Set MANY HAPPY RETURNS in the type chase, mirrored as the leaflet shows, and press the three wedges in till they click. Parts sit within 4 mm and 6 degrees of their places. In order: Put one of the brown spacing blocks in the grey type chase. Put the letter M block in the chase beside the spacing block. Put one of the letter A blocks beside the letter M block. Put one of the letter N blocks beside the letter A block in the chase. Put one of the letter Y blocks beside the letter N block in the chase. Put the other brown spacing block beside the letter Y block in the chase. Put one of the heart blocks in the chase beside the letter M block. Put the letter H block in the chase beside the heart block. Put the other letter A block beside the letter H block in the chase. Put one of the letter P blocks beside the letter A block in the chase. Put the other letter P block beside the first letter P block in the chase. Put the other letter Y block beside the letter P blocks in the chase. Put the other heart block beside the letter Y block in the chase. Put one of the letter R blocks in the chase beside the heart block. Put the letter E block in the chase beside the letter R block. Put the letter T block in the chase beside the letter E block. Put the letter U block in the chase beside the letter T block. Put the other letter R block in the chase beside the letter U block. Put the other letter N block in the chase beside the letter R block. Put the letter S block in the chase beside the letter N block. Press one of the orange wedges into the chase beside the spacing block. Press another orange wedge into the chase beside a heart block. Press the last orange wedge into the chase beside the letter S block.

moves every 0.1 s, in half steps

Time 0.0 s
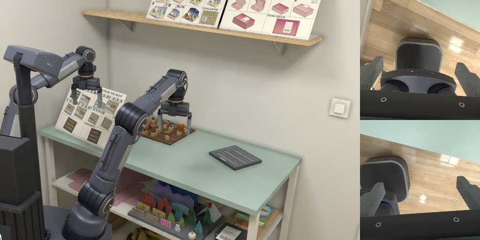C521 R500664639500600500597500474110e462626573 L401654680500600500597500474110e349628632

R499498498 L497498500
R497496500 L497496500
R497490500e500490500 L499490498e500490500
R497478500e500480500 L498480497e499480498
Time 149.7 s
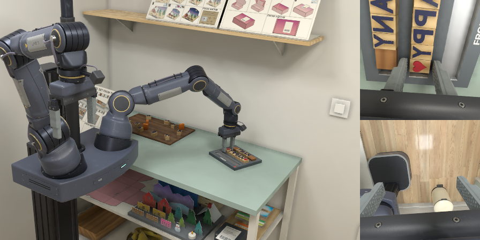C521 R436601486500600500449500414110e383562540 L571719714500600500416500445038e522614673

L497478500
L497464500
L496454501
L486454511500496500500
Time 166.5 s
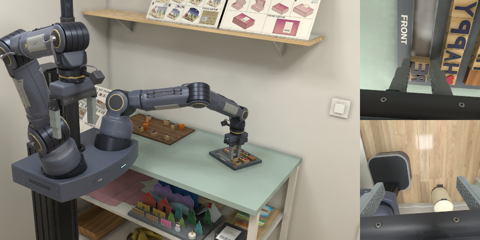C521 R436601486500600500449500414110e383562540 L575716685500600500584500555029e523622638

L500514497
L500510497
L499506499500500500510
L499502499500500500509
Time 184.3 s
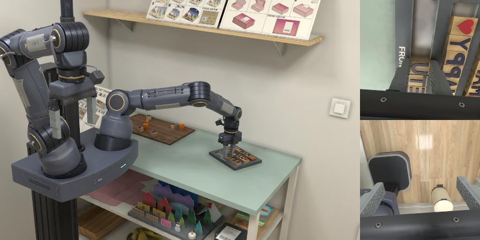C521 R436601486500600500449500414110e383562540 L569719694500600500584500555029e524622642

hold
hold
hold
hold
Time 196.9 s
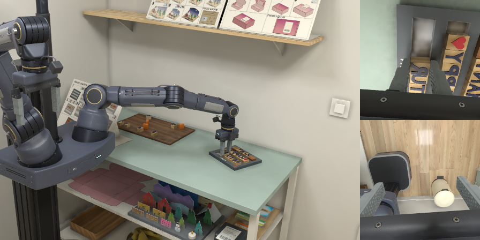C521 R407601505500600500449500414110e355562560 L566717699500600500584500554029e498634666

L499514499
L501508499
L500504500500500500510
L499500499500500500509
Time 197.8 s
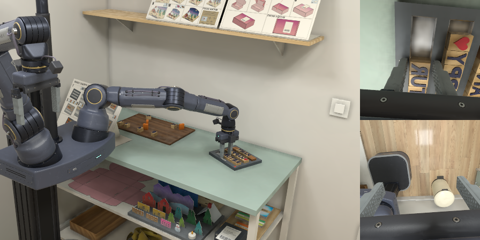C521 R407601505500600500449500414110e355562560 L566719699500600500584500554038e498636667

L497488500
L499476501
L499464501
L496456504
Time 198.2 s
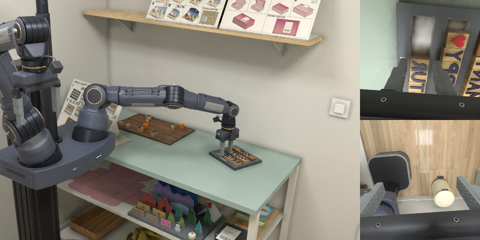C521 R407601505500600500449500414110e355562560 L566715699500600500584500554038e498634667

L487456513500498500500
L475462532500496500500
L454472564500492500500
L433484592500490500500e496470510
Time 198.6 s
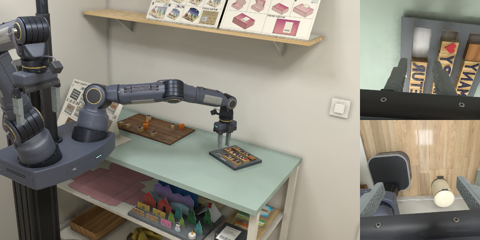C521 R407601505500600500449500414110e355562560 L562707705500600500582500557038e497626666

L419492612500488500500
L418496616500488500500
L419498615501486501500
L416500617501486501500
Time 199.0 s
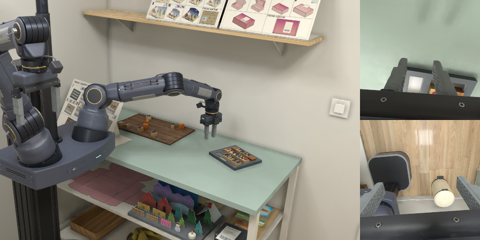C521 R407601505500600500449500414110e355562560 L546707728500600500577500564038e497621673

L416498617500488500500e498494561
L416498617500488500500e496500565
L418498616500488500500e493504568
L419498612500486500500
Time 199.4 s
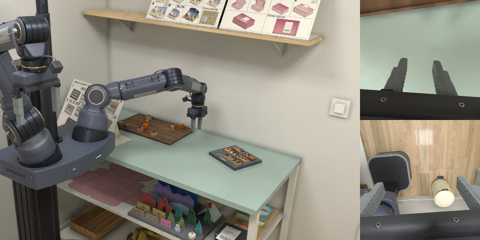C521 R407601505500600500449500414110e355562560 L529707752500600500571500570038e496620687

L416498615501486501500
L418498616500486500500
L418498616500488500500e477522589
L418500613501488499500
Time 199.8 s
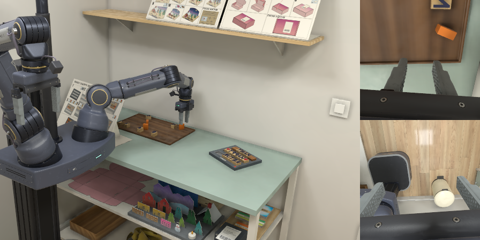C521 R407601505500600500449500414110e355562559 L512707776500600499564501577038e492622705

L433506592501490499500
L449510571500492500500
L467514543
L483516522501498499500
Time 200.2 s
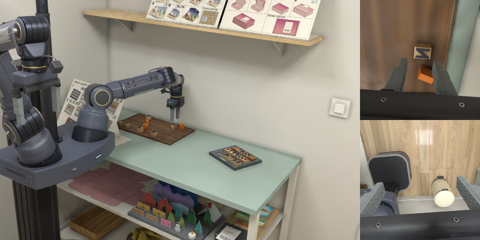C521 R407601505500600500449500414110e355562559 L502709791500600499560501580038e487627718

L491510508501498499500
hold
L497498500
hold
L497500500
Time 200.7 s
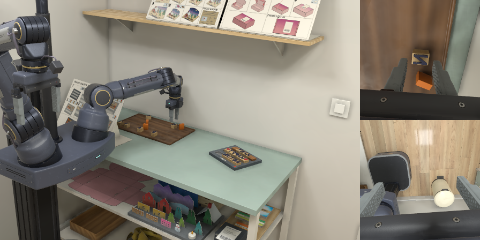C521 R408601505500600500449500414110e355562559 L501710792500600500559500581038e487628719

L497514500
L499530501
L499536501
L499528501
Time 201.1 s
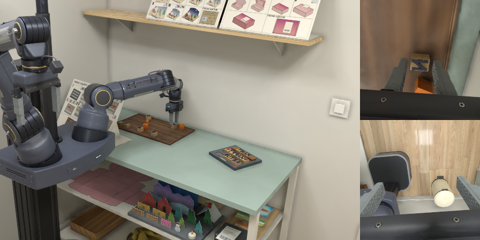C521 R408601505500600500449500414110e355562559 L501716793500600500559500581038e486631720

L497518500
L499510499500500500485
hold
hold
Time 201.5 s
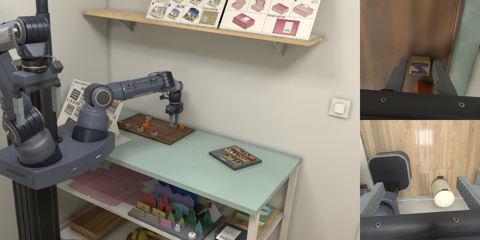C521 R408601505500600500449500414110e355562559 L501719792500600500559500581038e486633721

L497498500
hold
hold
L499496499
L499488499500500500492
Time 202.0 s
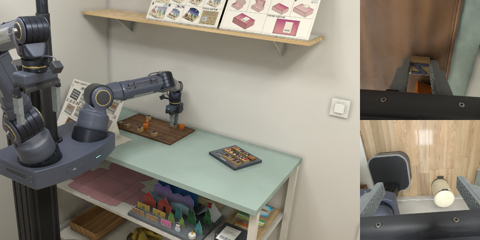C521 R408601505500600500449500414110e355562559 L501718792500600500559500581029e486633721

L497474500
L497456500e503482492
L499446499
L507450485500502500500
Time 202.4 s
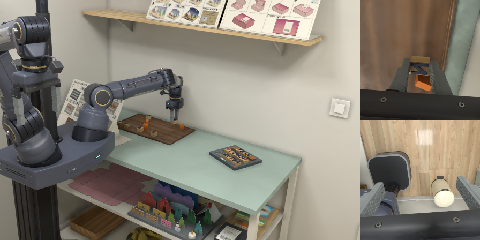C521 R408601505500600500449500414110e355562559 L501710792500600500559500581029e487629719

L517460469500504500500
L541476438500508500500
L559486415500510500500
L570494396500512500500e531480414
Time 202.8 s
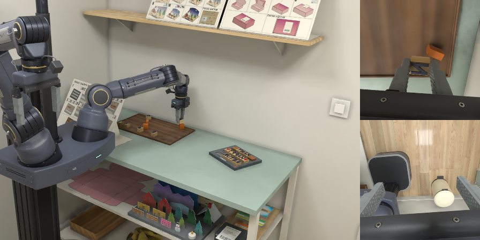C521 R407601505500600500449500414110e355562559 L511706778500600500564500577029e491622709

L571496392500512500500e527484413
L574498389500512500500e523488414
L574498392500512500500e515490421
L574498392500514500500e513494424
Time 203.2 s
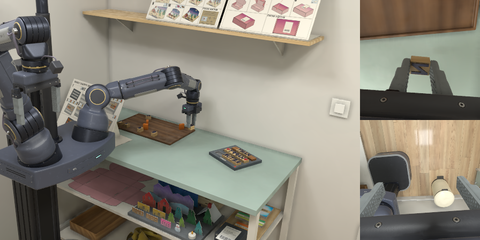C521 R407601505500600500449500414110e355562560 L526706756500600500570500571029e495620692

L574498389500514500500e510498427
L572498391499512499500e507502432
L574500392499512499500
L574498392499512499500
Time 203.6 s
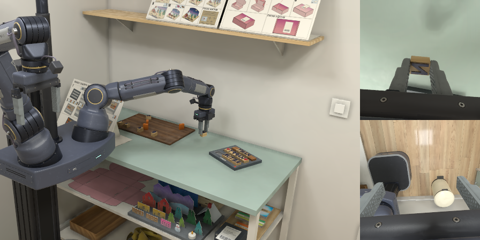C521 R407601505500600500449500414110e355562560 L542706734500600500576500564029e496620677

L575498388500514500500
L574498389500514500500
L572500394500512500500e502526462
L561506413499510499500e505534473
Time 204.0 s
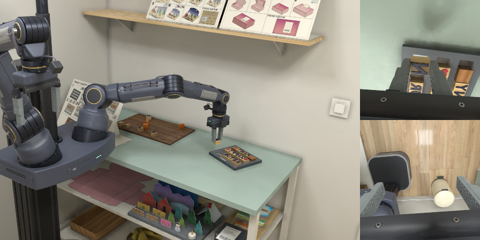C521 R407601505500600500449500414110e355562560 L557706712500600500582500557029e497623668

L545514434499508499500
L528520459
L513522479500502500500
L504514490
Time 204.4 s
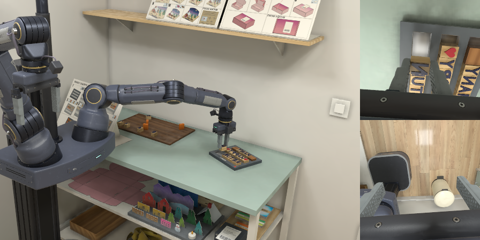C521 R407601505500600500449500414110e355562560 L562710704500600500584500555029e498629666

hold
hold
hold
L499512501
L497526500
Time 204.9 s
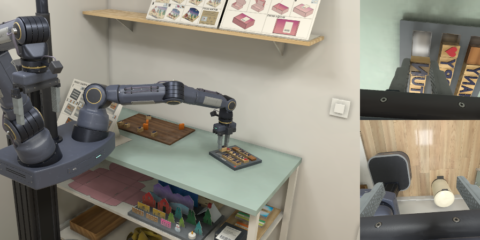C521 R407601505500600500449500414110e354562560 L563711704500600500584500555029e498630666

L497532500
L499526499
L499520499
L499514499
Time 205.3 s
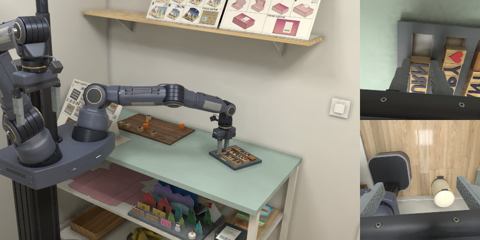C521 R407601505500600500449500414110e355562560 L563717703500600500584500555029e498633667

L499510499
L499506499500500500510
L499502499500500500509
hold
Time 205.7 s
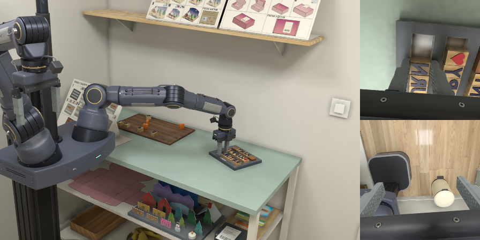C521 R407601505500600500449500414110e355562560 L563719703500600500584500555037e498634667

hold
L499496501
L499488501
L499476501
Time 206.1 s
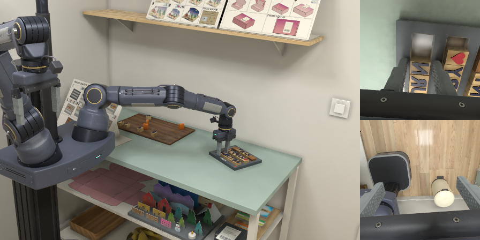C521 R407601505500600500449500414110e354562560 L563718703500600500584500555038e498634667

L499462499
L496454501
L486458514500502500500
L473462532
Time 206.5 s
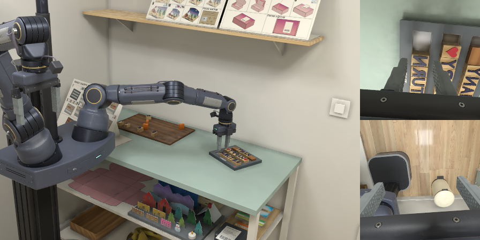C521 R407601505500600500449500414110e354562560 L562710704500600500584500554038e498628666

L450474560500504500500e494468503
L427484585500506500500e494466511
L411494603500508500500e495466527
L409496605500508500500e497468540
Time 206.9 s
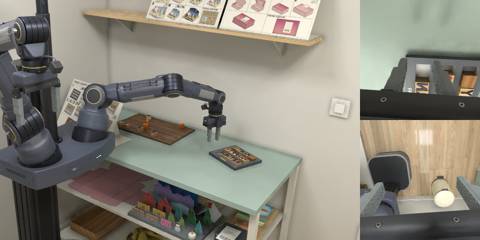C521 R407601505500600500449500414110e355562560 L549707720500600500586500551038e496621669

L408498609500506500500e496476548
L406498607500506500500e498482555
L406500607500508500500e496486562
L406498607501508501500e495490569
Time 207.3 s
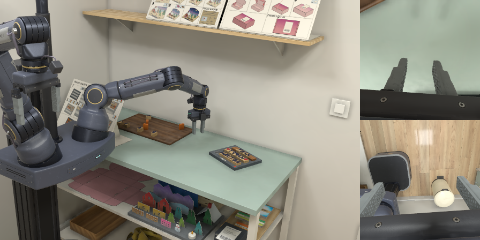C521 R407601505500600500449500414110e355562560 L531707741501600500589500547038e495616679

L406498610501506501500e492496575
L408498609500506500500e487498579
L408498609500508500500e483500583
L408498606500508500500e480508583
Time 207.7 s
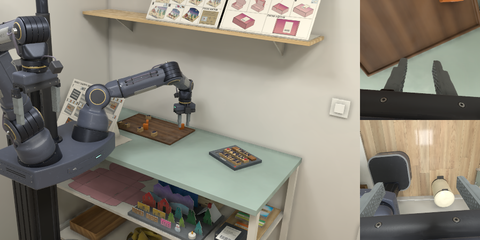C521 R407601505500600500449500414110e355562560 L512707764500600500591500542038e493615696

L406498607500508500500e476514587
L406498607500506500500e472518589
L411498606500506500500e465520590
L408498609500508500500e458526591
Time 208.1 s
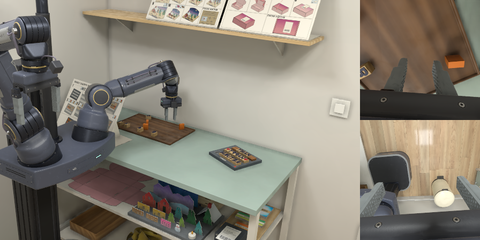C521 R407601505500600500449500414110e355562559 L494707786500600500593500538038e487618714

L405498609500508500500
L408498606501508499500
L408498606501506499500
L409500605501506499500
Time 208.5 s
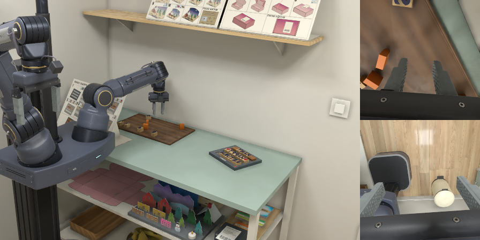C521 R407601505500600500449500414110e355562559 L475707808500600500595500532038e475625733

L422504589500506500500
L441510566
L464514540503502500500
L481516521503502500500
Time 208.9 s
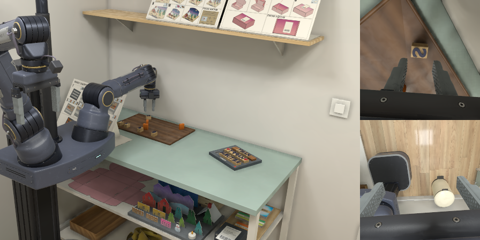C521 R407601505500600500449500414110e355562559 L462709823500600499596500530038e461633747

L493510507501502499500
hold
L497498500
hold
hold
